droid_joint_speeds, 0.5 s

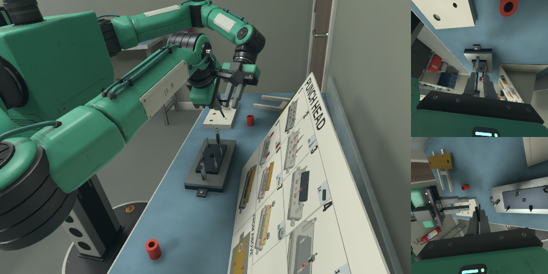R joints 85 32 -80 109 91 -65 -97, 540 21 154, 7 54 -84, -9 -83 -55, 4. L joints 95 44 -102 98 135 -59 110, 560 93 121, -23 -68 -70, 95 -31 -1, 18. Torso joints 605. Base. Camera 708 -582 454, -29 79 -54, 96 26 -13

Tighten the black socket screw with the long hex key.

[0.26, -0.14, -0.23, -0.10, 0.04, -0.81, -0.94, 1.00, 0.00, 0.00, 0.00, 0.00, 0.00, 0.00, 0.00, 0.83, 0.000, 0.000, 0.000, 0.000]
